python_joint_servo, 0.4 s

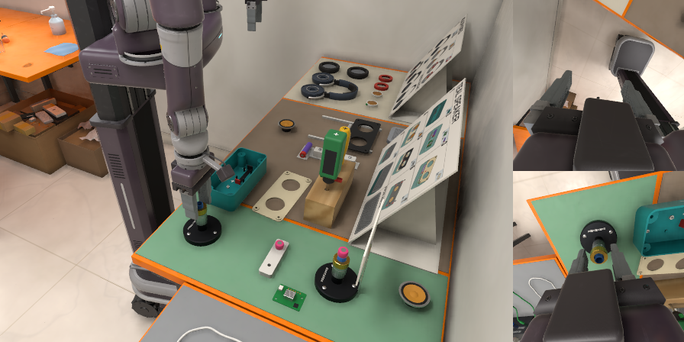R joints 51 29 53 104 1 -7 142, 213 -377 883, 0 0 -100, 24 97 0, 45. L joints 60 3 33 127 0 18 -60, 182 399 1053, 0 0 -100, 0 -100 0, 94. Torso joints 832. Base. Camera 461 -960 1462, -15 77 -61, 98 20 0
right.servo_j([0.887, 0.512, 0.931, 1.820, 0.009, -0.122, 2.484])
right.gripper.move(0.045)
left.servo_j([1.045, 0.051, 0.568, 2.216, -0.004, 0.307, -1.042])
left.gripper.move(0.094)
torso.move(0.832)
base.move(0.000, 0.000, 0.000)

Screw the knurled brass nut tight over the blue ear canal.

right.servo_j([0.881, 0.527, 0.926, 1.808, 0.007, -0.122, 1.557])
right.gripper.move(0.043)
